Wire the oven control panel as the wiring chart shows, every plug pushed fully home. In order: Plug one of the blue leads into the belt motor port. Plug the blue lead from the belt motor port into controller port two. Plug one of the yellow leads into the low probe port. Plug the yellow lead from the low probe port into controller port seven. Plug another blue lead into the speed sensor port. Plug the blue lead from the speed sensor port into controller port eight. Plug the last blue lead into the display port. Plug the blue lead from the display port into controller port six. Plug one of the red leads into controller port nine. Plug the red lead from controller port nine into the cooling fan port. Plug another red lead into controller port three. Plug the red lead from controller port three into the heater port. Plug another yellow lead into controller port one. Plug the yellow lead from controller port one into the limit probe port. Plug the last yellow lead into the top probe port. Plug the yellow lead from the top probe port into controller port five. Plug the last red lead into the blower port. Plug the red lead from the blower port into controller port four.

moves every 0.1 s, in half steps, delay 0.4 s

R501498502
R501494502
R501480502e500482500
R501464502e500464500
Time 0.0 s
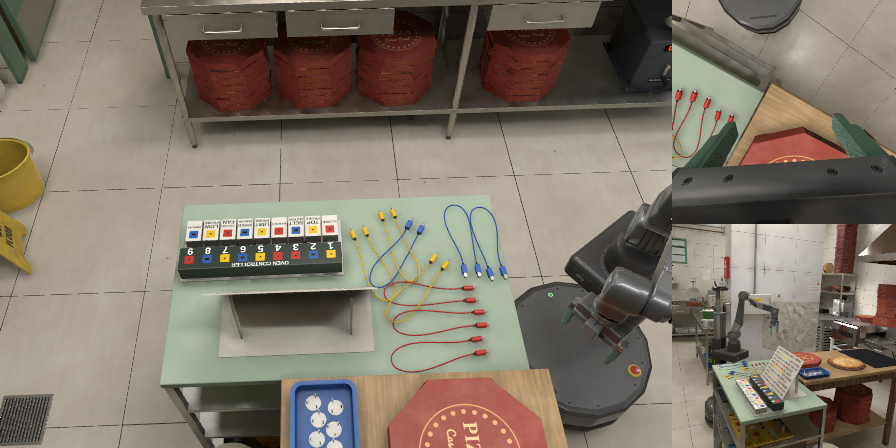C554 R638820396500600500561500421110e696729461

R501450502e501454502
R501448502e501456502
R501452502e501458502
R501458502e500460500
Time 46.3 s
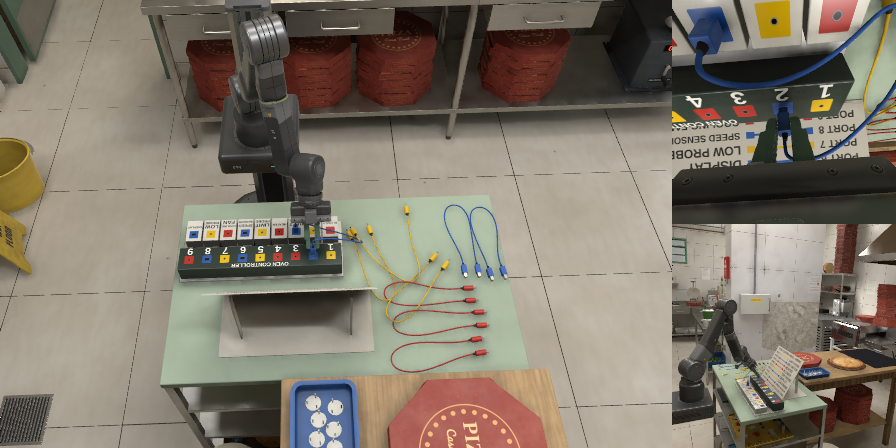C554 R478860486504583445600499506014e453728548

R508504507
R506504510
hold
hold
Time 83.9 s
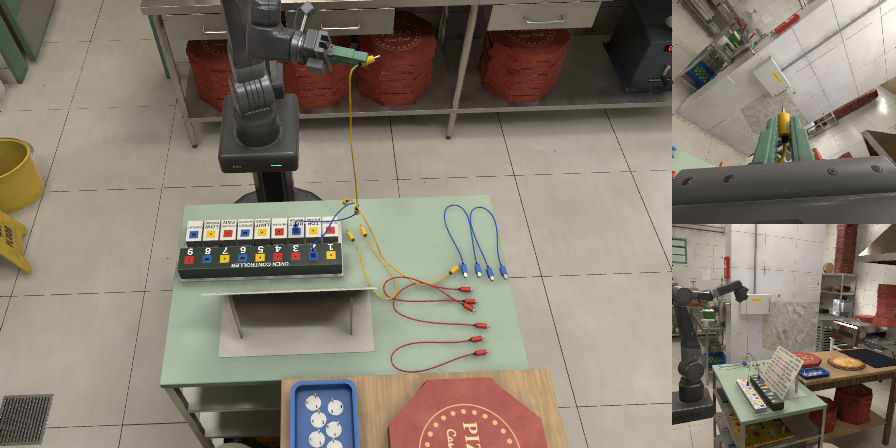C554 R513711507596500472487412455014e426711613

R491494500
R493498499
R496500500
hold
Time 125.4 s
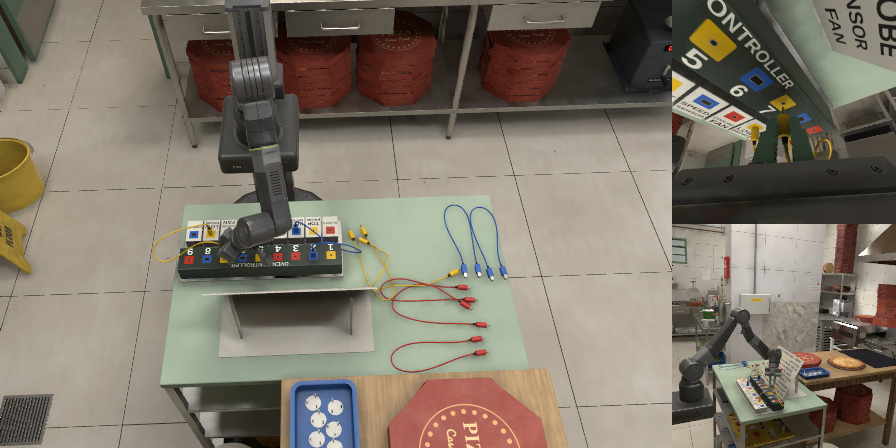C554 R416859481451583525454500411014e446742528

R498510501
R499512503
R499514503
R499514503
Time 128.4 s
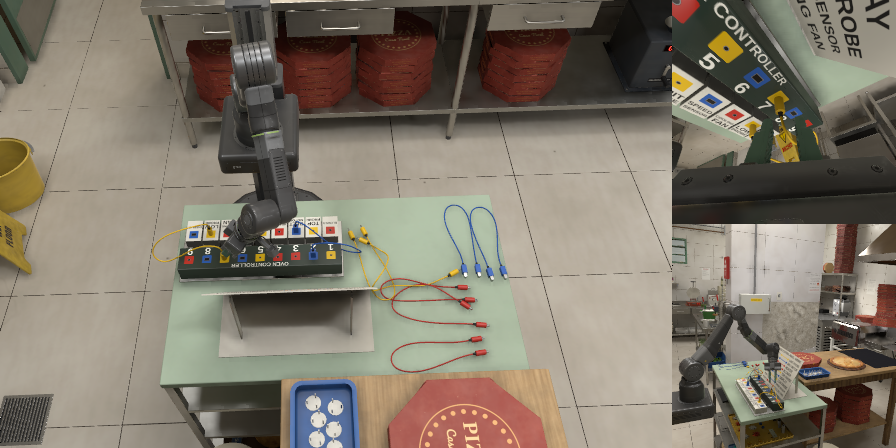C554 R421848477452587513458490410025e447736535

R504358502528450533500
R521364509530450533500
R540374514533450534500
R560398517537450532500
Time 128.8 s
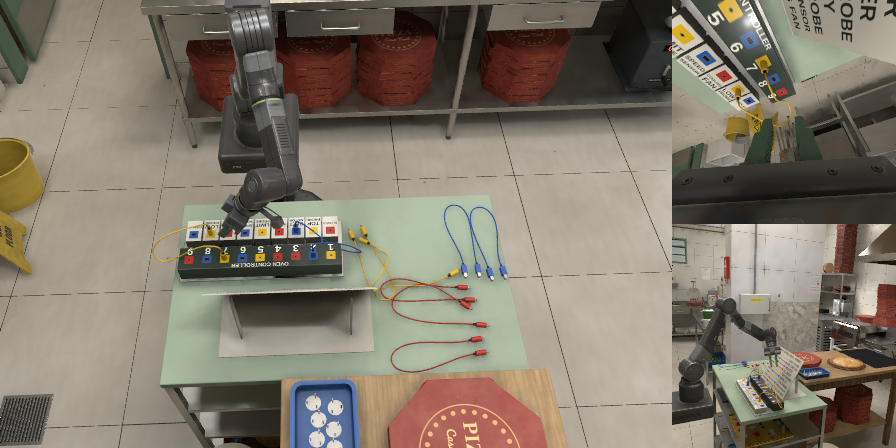C554 R422820475443582502479489403025e445725550

R575422519539452533500
R586446522540454535500
R592464524543454535500
R592480524546456536500
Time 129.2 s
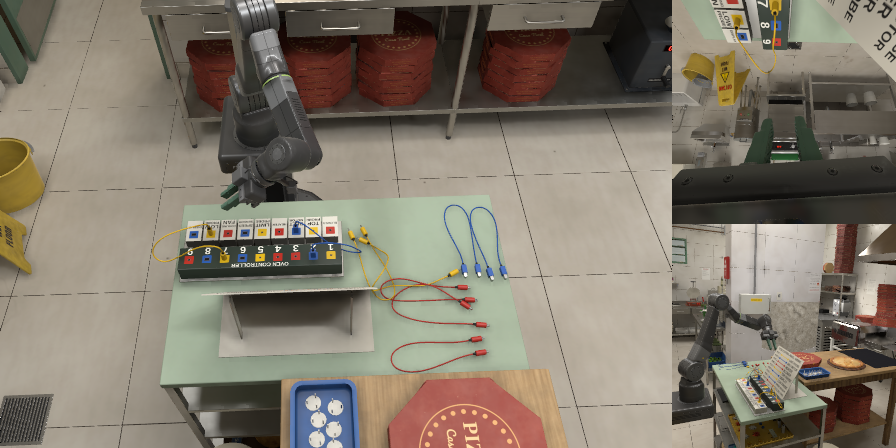C554 R428792477426567495517511402025e447720561

R592490521546460536500
R594496520544462537500
R596502519545462539500
R596510519547464538500
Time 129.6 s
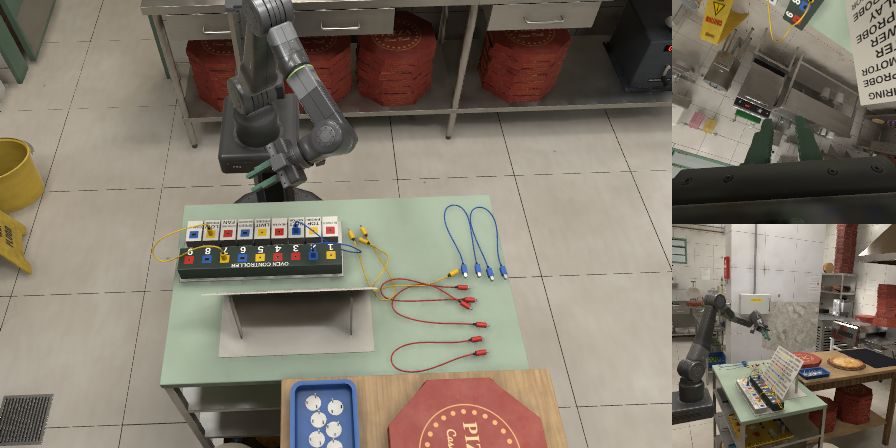C554 R447781481415551485542546422025e455720565

R598516516547466538500
R600522515547466538500
R602526514548468540500
R604532513548468540500
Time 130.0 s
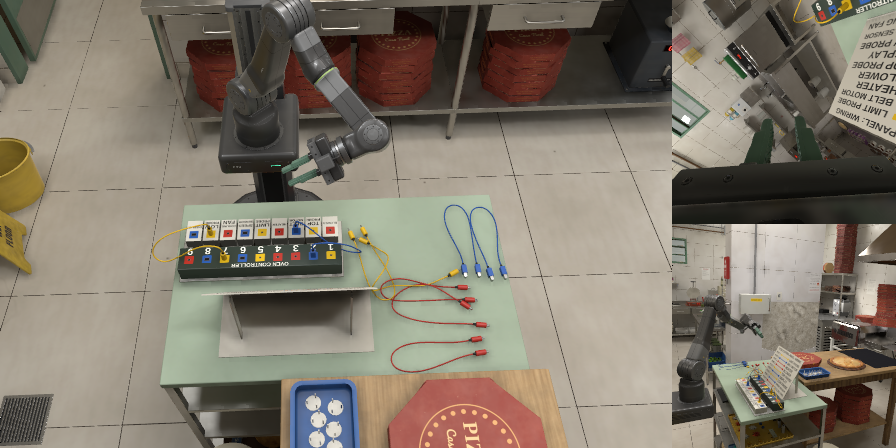C554 R468781485409533474542580457025e467724564

R607540511547468538500
R609546510547468538500
R611552506548468537500
R612558503548468537500
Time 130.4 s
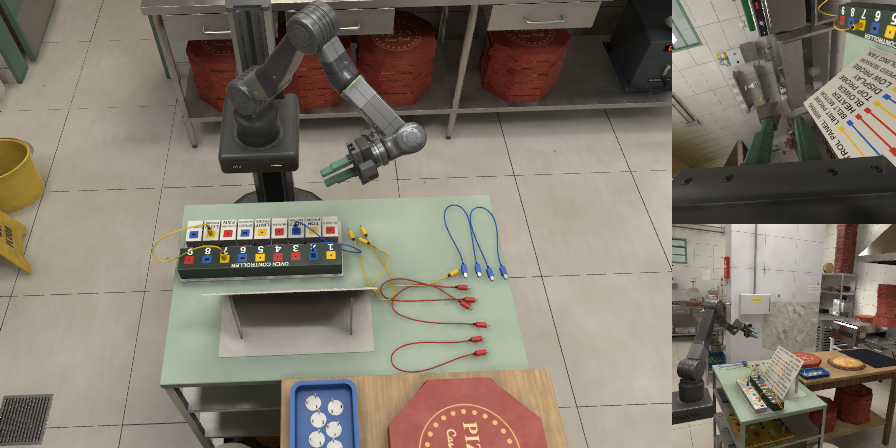C554 R491786487410519460521598497025e481732564

R611564501549466534500
R610568500549464534500
R609572498548462532500
R607578495547462531500
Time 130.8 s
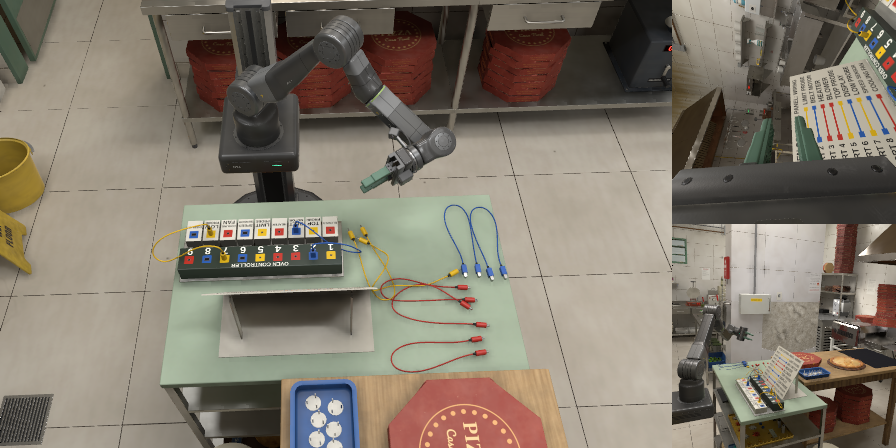C554 R515797488417512445490593534025e497743564

R606580493547460531500
R603582492546456529500
R602582493545454527500
R601584491542452525500
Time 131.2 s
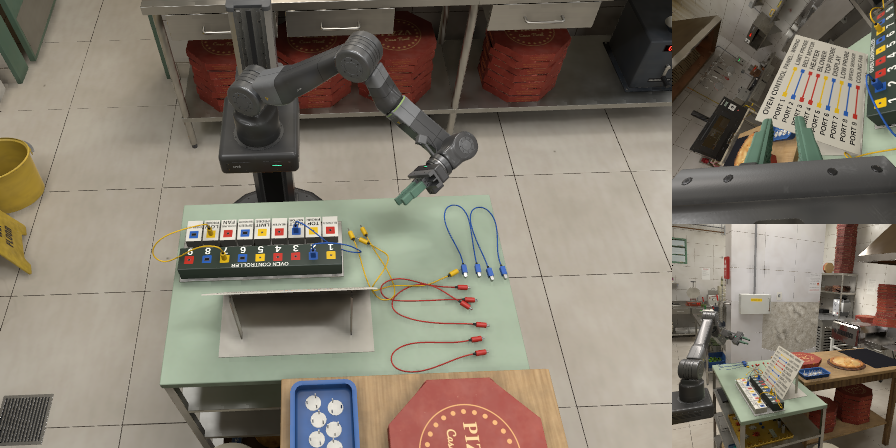C554 R540812488431516430457569558025e510756566

R600588490541450523500
R595586490538448522500
R589584491534450520500
R579578494528452514500
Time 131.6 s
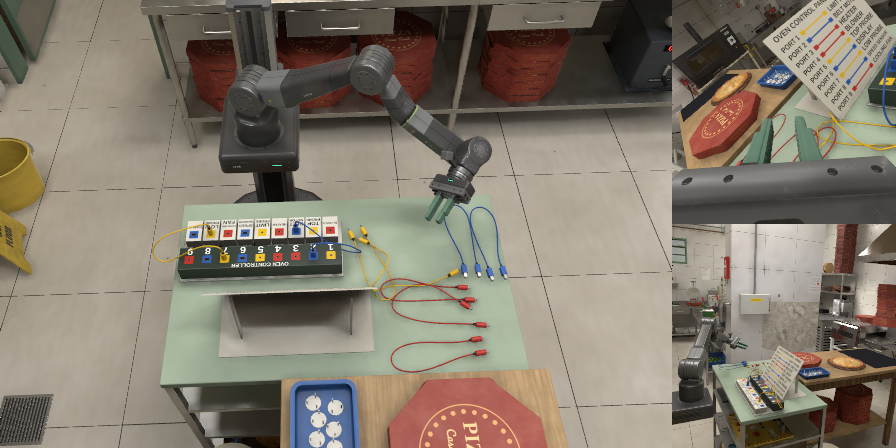C554 R562830486450528418426536558025e519768568

R570574495526456510500
R561564493523460508500
R552560494517466506500
R538554494511476503500
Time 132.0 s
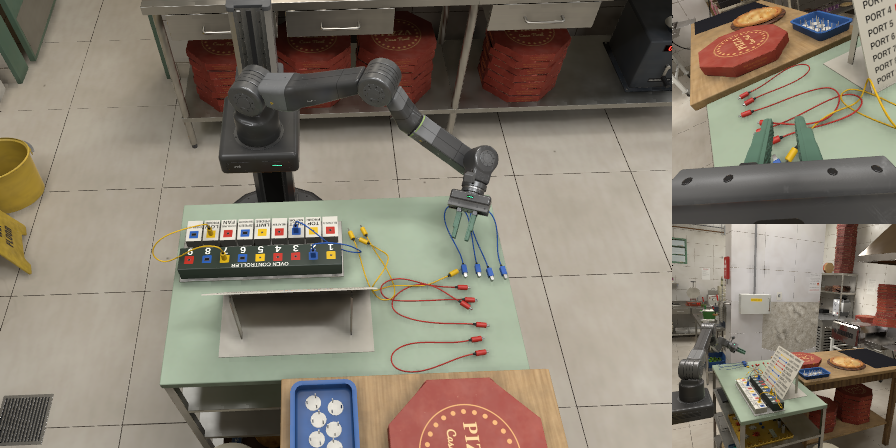C554 R583849484474545414406509533025e524779568

R526546497506488499500
R511528499
R503508501499498498500
hold
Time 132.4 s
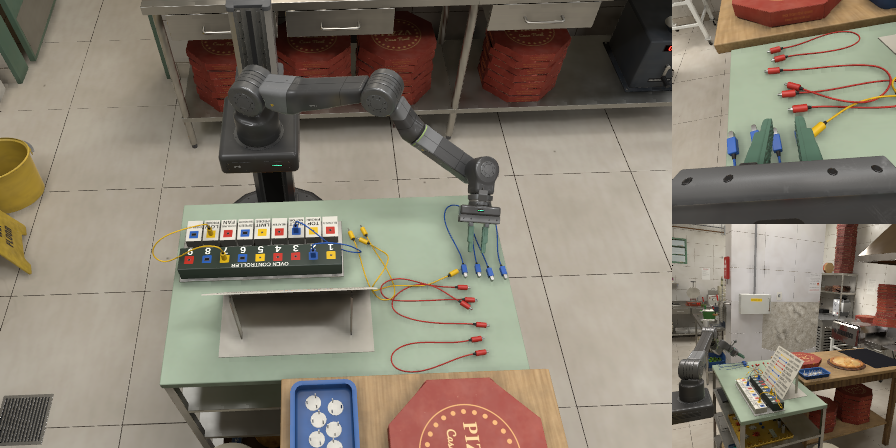C554 R596864483494556417400499507025e526787566

hold
hold
hold
R496498500
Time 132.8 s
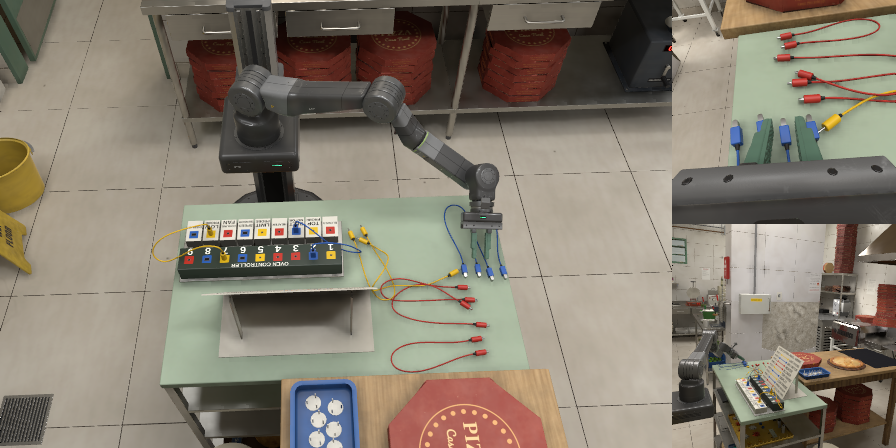C554 R598869482497557418400500503025e528793566

R496496500
hold
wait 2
R498510497500496500500
R499524494500492500500
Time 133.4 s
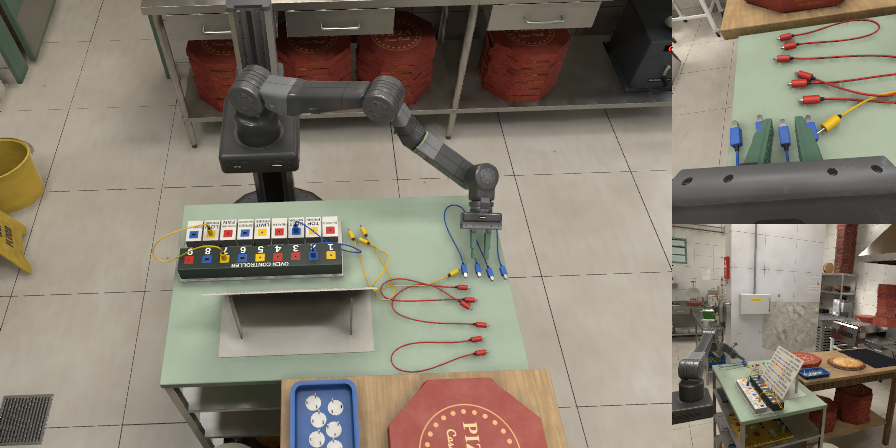C554 R598869482497557418400500503025e528792565

R501534493502490499500
R502534495502492499500
R498532497500496500500
R497526499
R498518501500498500500
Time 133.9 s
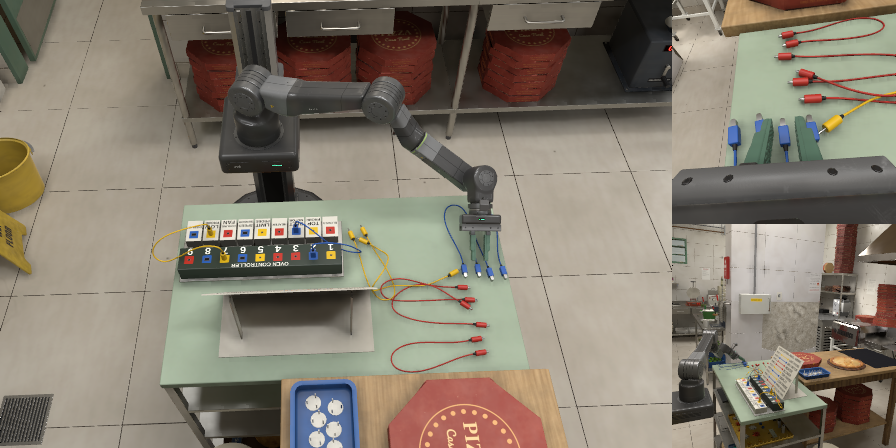C554 R598871481499557418400500501025e527793565

R498512501
hold
hold
R497496502499500498475
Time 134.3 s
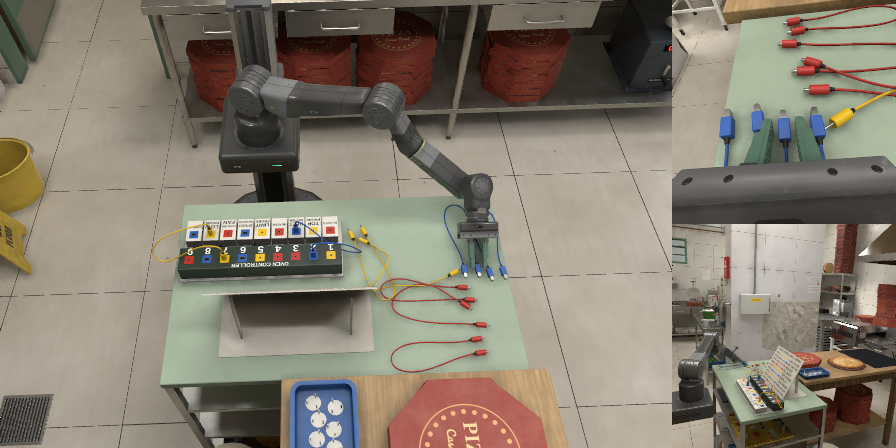C554 R599878480502557418400500497025e528797563

hold
R498498501
hold
hold
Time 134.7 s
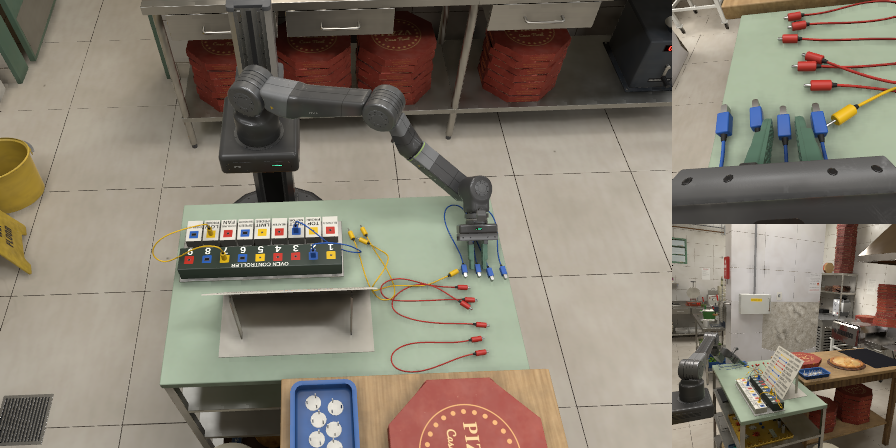C554 R599880480503558418400500496025e528798563

hold
hold
hold
R497480502502504492500
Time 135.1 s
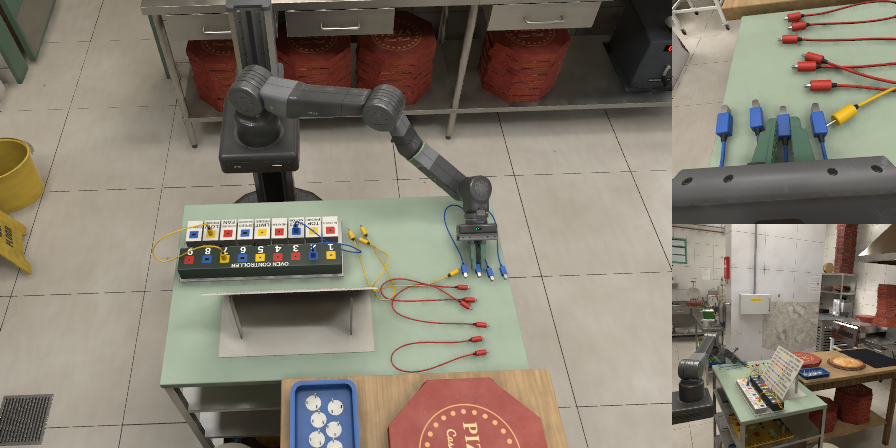C554 R599880480503557418400500496014e528798563

R498464504506510483500
R498456504510516474500
R498458504514520467500
R496456505517526461500
R496452505518530455500
R495448507519532452500
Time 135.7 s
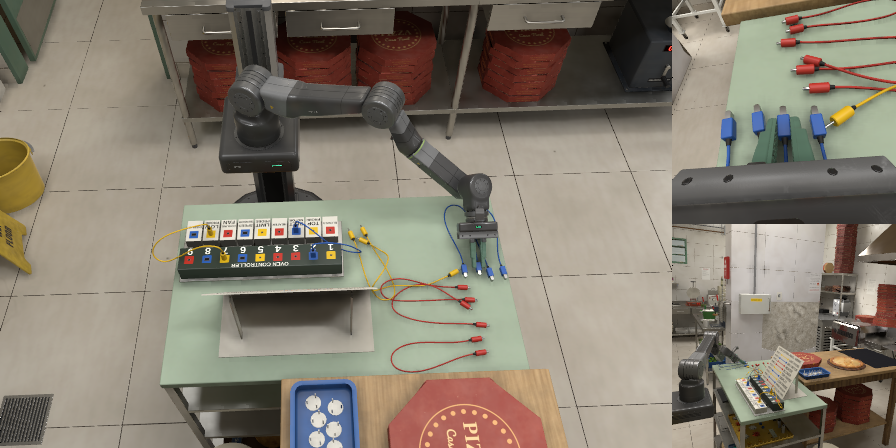C554 R599877480504559419400507500014e527794563

R495444507519534452500
R495442507521536451500
R495444507521536451500
R494444506519536452500
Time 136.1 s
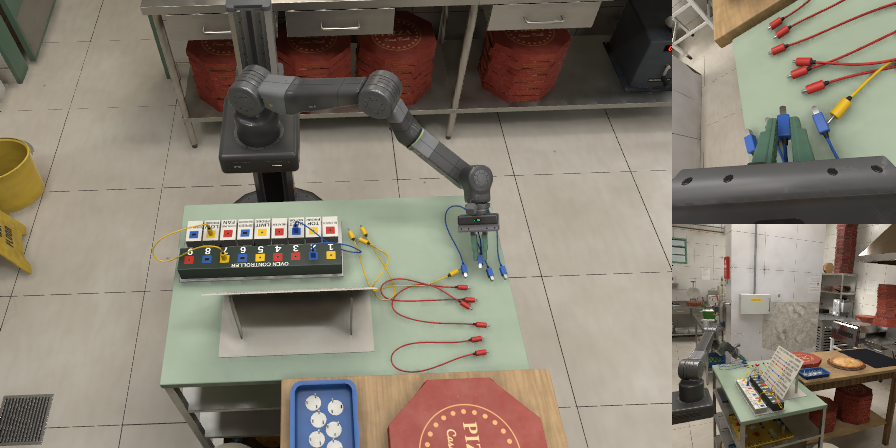C554 R598868481508566425408533520014e524784563

R494444506520536454500
R494444506520538454500
R494444506520538454500
R495442507520538454500
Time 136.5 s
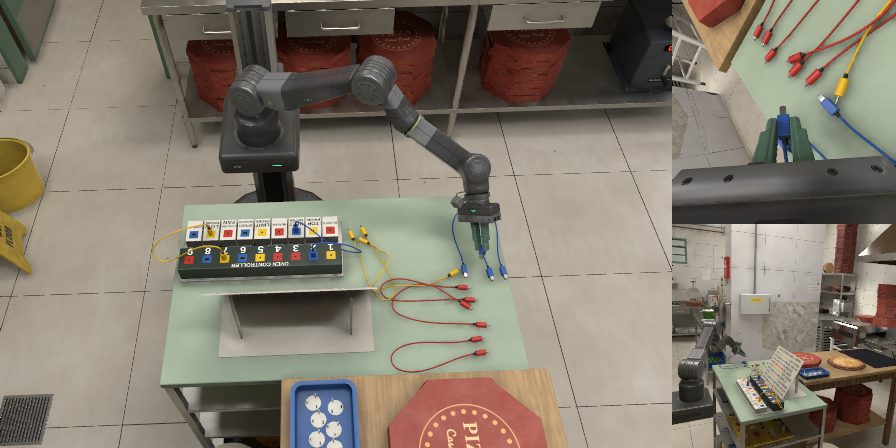C554 R598856482515572432434558548014e519772564

R495440507521538456500
R494440506521538456500
R494440506523538455500
R494438506523538455500
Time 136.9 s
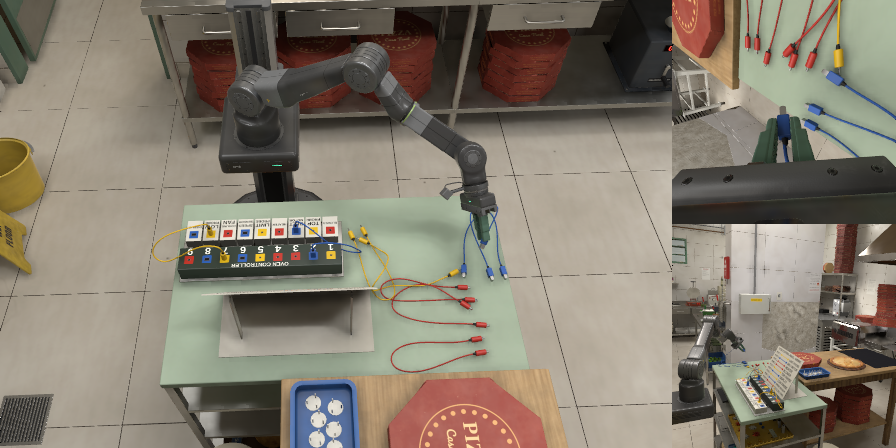C554 R597845483522575438473566570014e514763565

R494436506522540458500
R494436506522540458500
R496434505522540458500
R496432505524538457500
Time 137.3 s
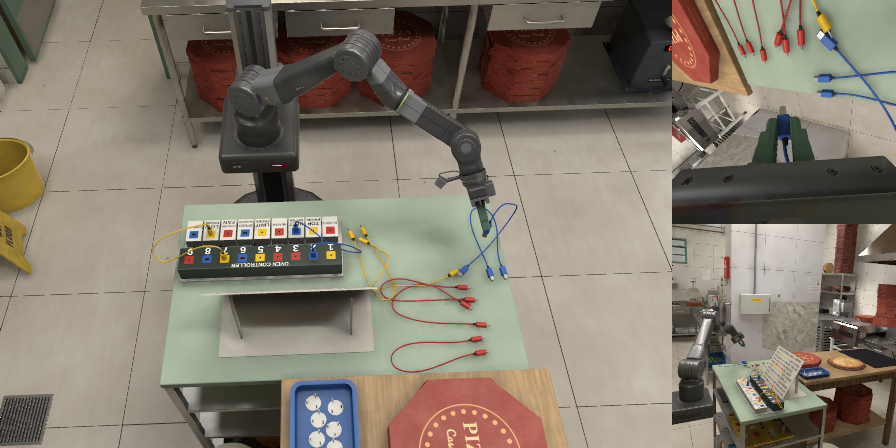C554 R596832484531576442517556581014e508754566

R496430505524538457500
R493430504524540457500
R496430505524540457500
R500426504524540457500
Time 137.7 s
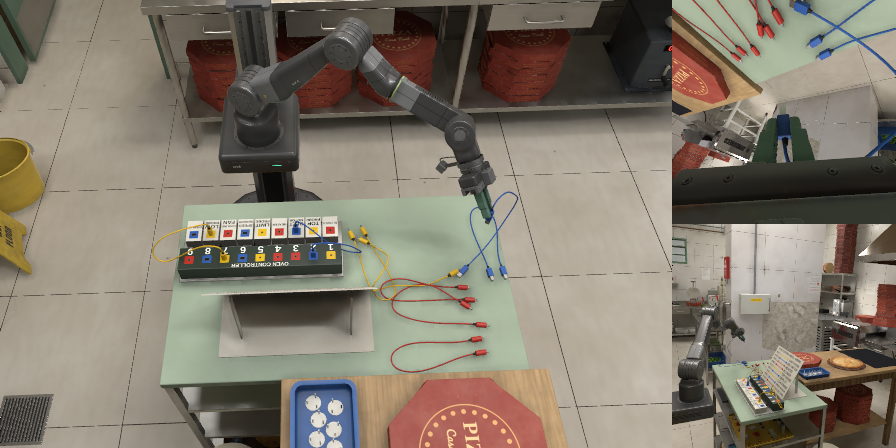C554 R596819485538574444555531578014e502746568

R505424504524540457500
R506422510523538455500
R504420516525538454500
R497416515525540454500
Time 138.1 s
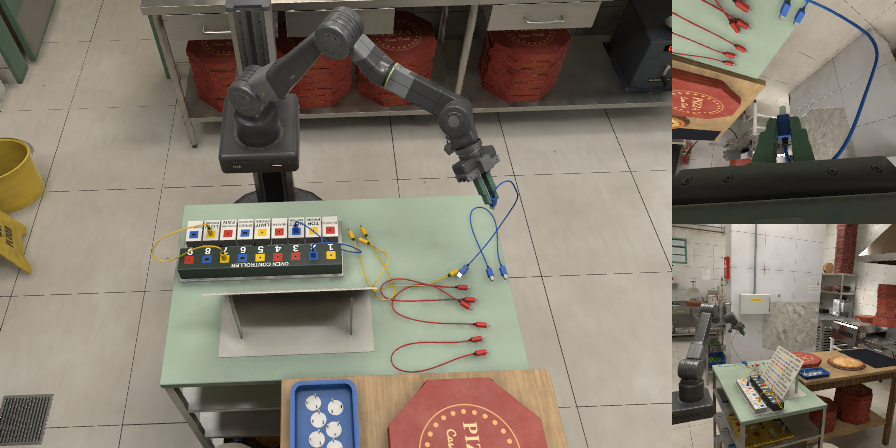C554 R595804486545570444580496560014e496740570

R489416509525540454500
R487414501525540454500
R489410493524538452500
R494408490521538451500
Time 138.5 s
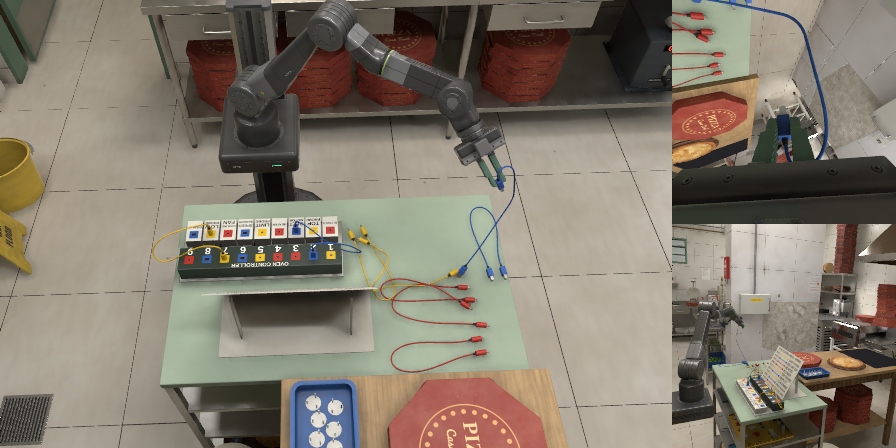C554 R597786488551563442585455526014e491734574

R494406490521538451500
R496410493519536452500
R495414496517534456500
R495418496513532458500
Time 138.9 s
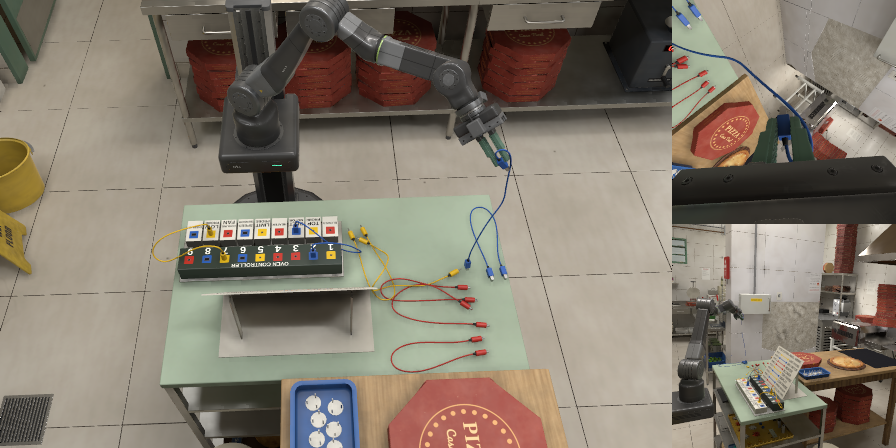C554 R595770488554557438570429496014e487731576

R495422496510528460500
R495432496508524466500
R496440498507520471500
R497452499502514478500
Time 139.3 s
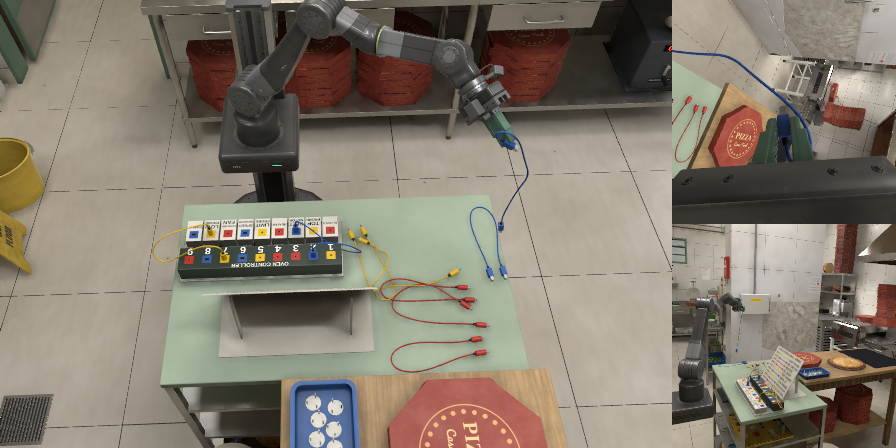C554 R594751486554547430538412470014e486730577

R496462500498508485500
R497478502
R498490504
hold
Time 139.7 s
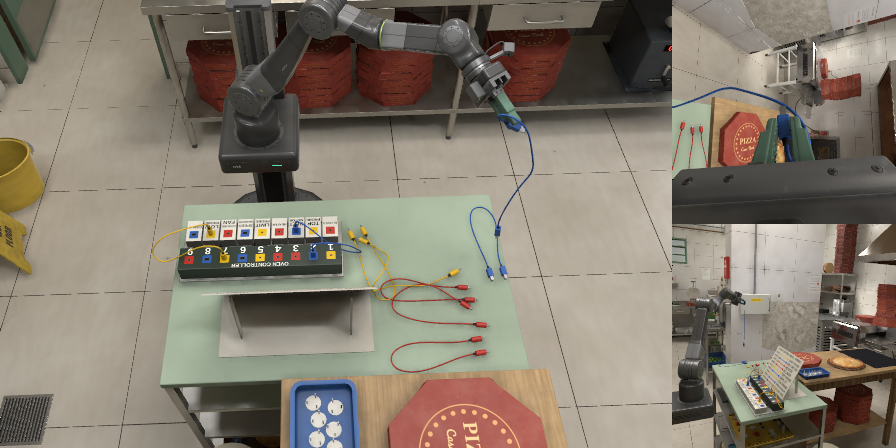C554 R594736485551538423508409460014e487731577

hold
hold
hold
hold
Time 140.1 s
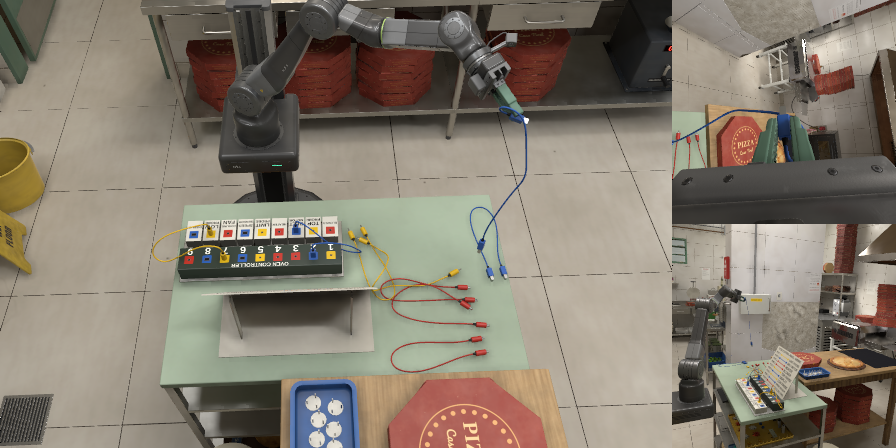C554 R594731485551534421500408460014e488731577

hold
hold
hold
hold
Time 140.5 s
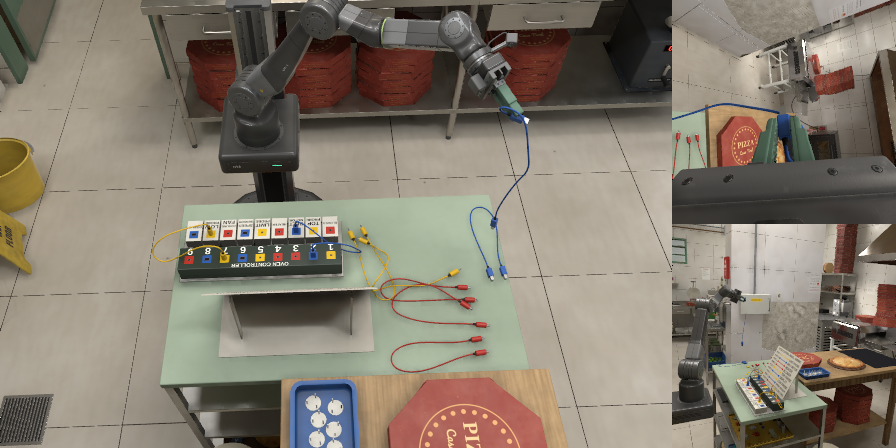C554 R594731485551534421500408460014e488731577

hold
hold
hold
hold
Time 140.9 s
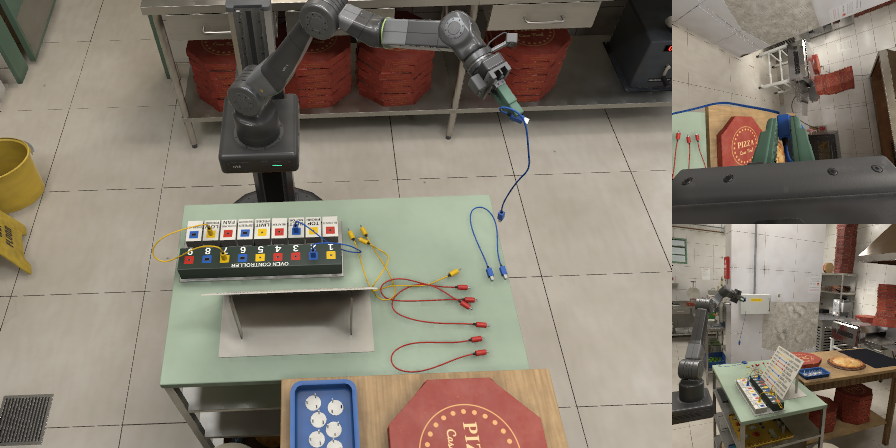C554 R594731485551534421500408460014e488731577

hold
hold
hold
hold
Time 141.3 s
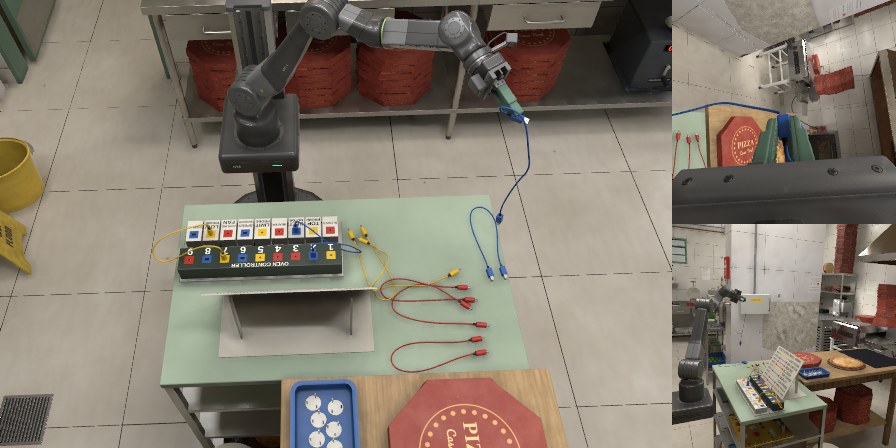C554 R594731485551534421500408460014e488731577

hold
R479498507
R460496515
R453488518
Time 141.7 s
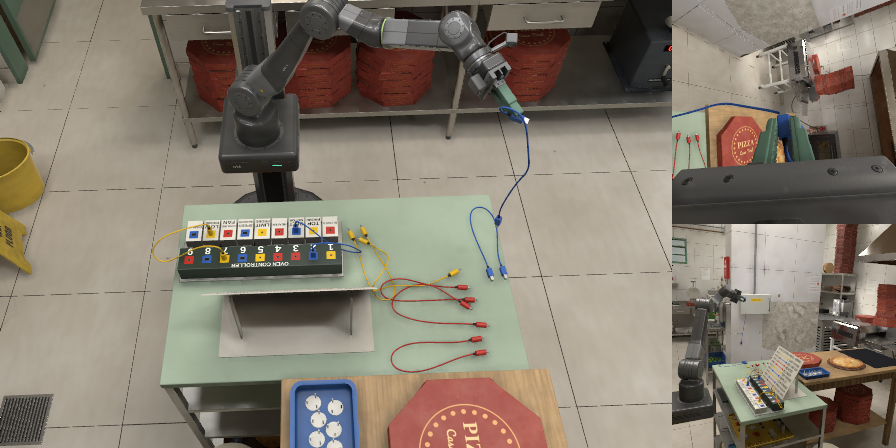C554 R594731485551534421500408460014e488731577

R454482517501500502500
R454478517502500503500
R446472519
R434468521501502502500
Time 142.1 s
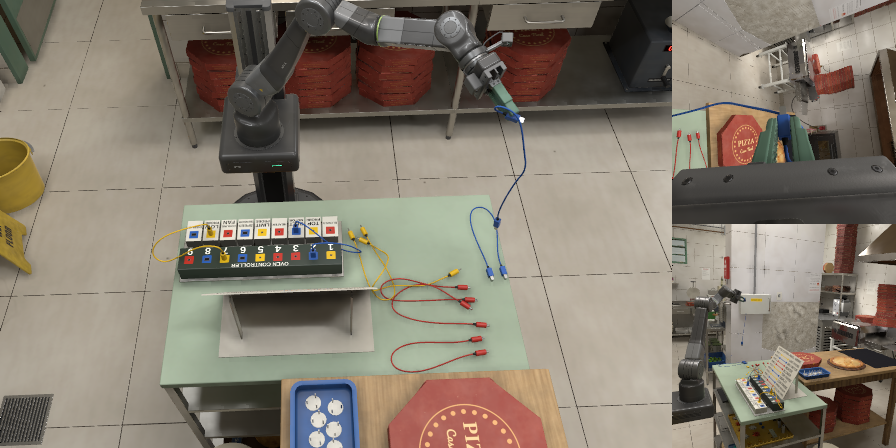C554 R591731486551534421500408460014e483728579

R424466524501502502500
R417464528501502502500
R413464529
R407464527500502500500
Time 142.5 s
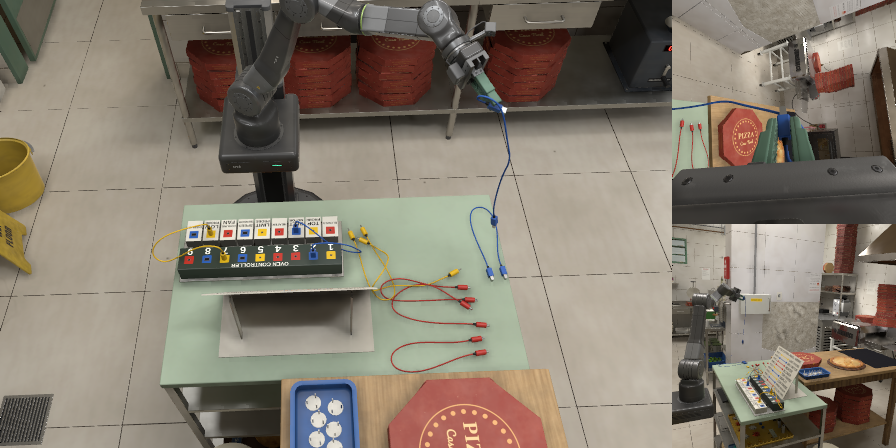C554 R581727490551535421502408460014e474722583

R404464525502504499500
R399466525501504497500
R396470524499504498500
R394472523499506498500
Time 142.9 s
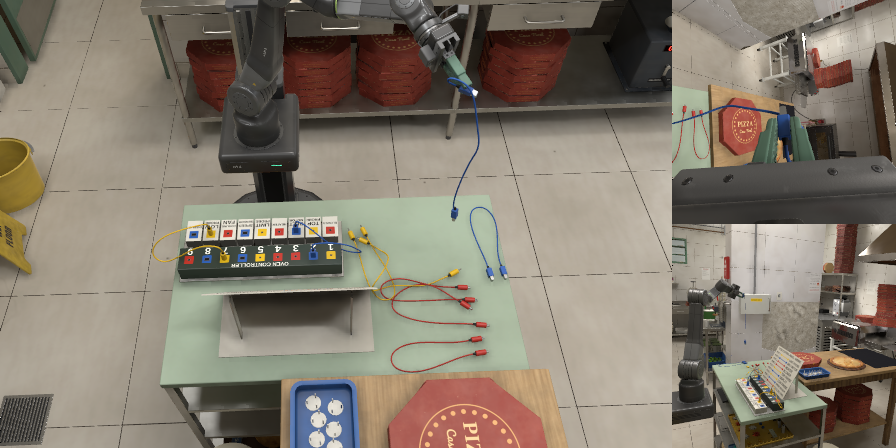C554 R564719495550536421502409460014e459715590

R394472523498506497500
R393476522498506497500
R391478518498508497500
R389482515500516500500
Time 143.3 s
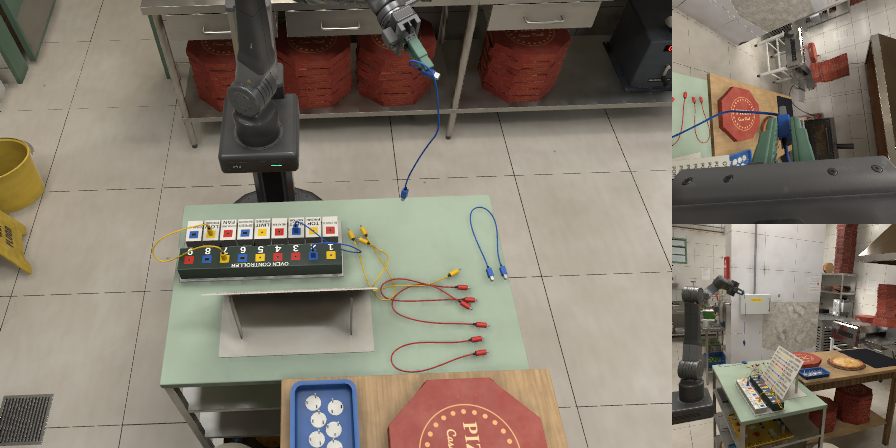C554 R543713501548535420500408460014e440711598

R389486510503524505500
R388490506509530511500
R385492500511534515500
R384492499512538514500
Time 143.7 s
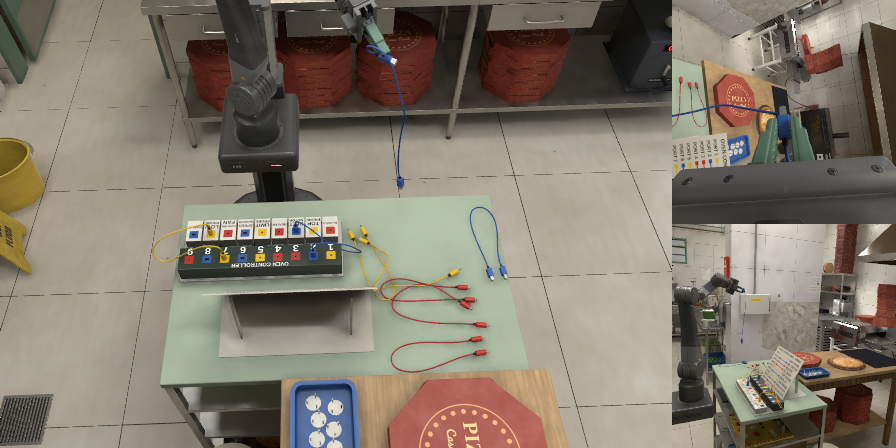C554 R517707506544532416495408462014e419711609

R383494497513542515500
R381496494515546514500
R382498491516550512500
R381498489517552509500
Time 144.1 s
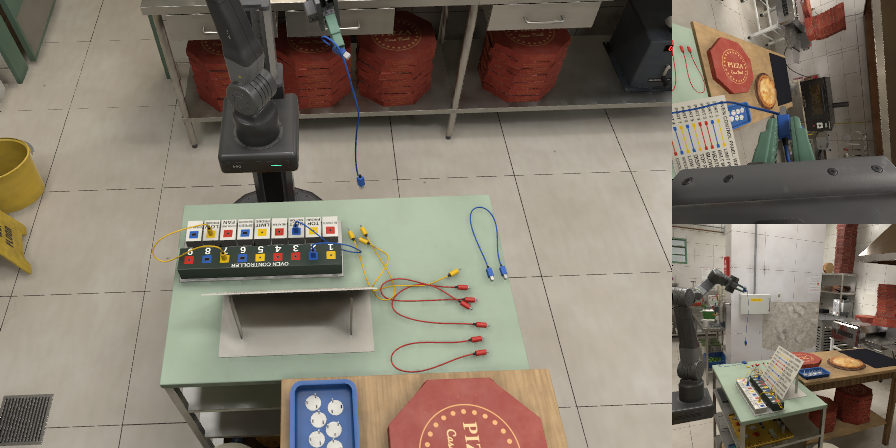C554 R496705508526539411493409458014e413712613

R383498488517552506500
R385500487516554505500
R391500486514554501500
R397498485512552498500
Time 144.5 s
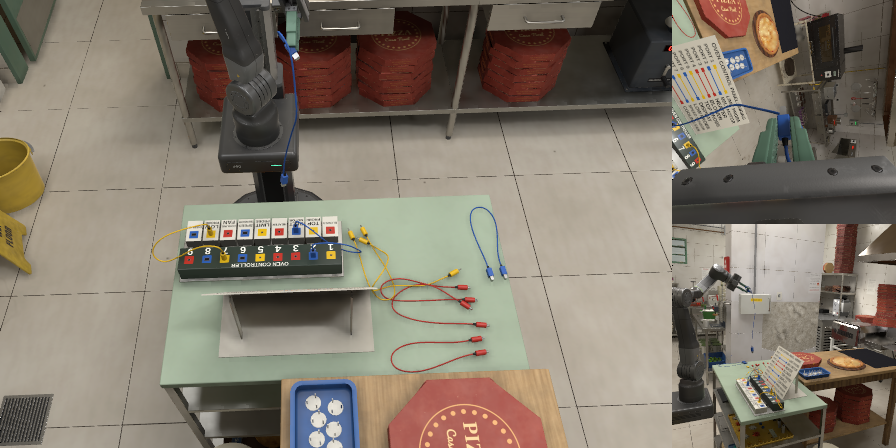C554 R470704507493549413487413452014e413712615

R403498486509548495500
R412498486503540494500
R419498486501534493500
R430498487501528493500
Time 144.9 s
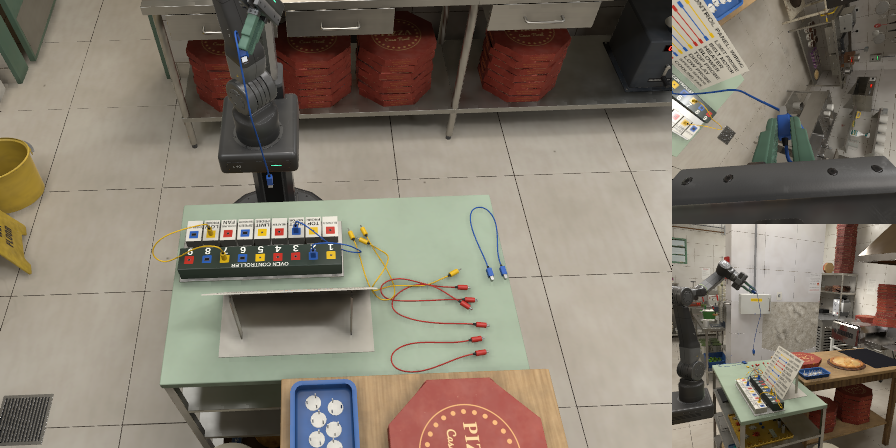C554 R446704505462558428470419450014e420711613

R445500488499522494500
R456500488497518495500
R464498488495514496500
R468498488496508498500
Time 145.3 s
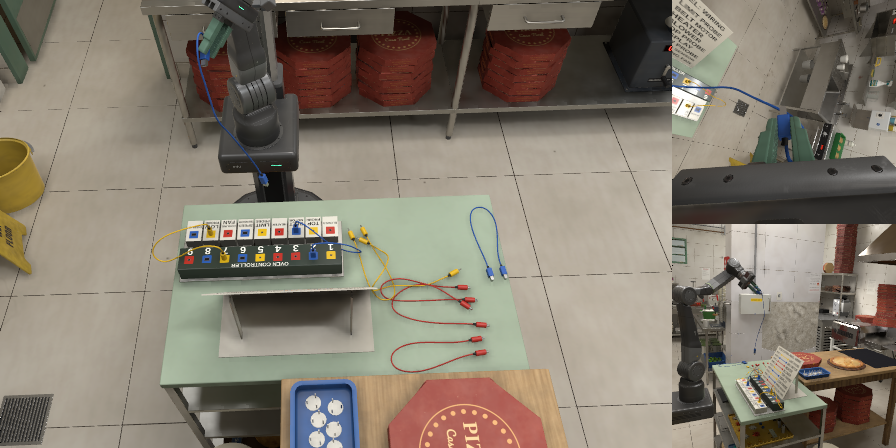C554 R427704503446563445451423459014e426710608

R470500487
R481500490
hold
hold
